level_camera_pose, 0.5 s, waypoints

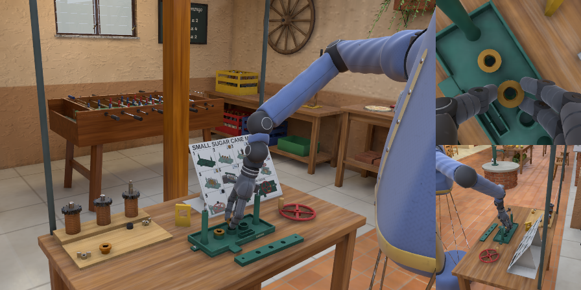R 74 622 1252, -26 96 0, -5 -1 100, 28, tips 0 -25 176, 15 25 178, -15 25 178. Base. Camera 685, 1 27 96, 100 -3 0
R518655563474596500495499600028t500500500i500500500m500500500 B500500500

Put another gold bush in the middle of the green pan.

R518658563474596500495499600014t500512496i500490497m500490497
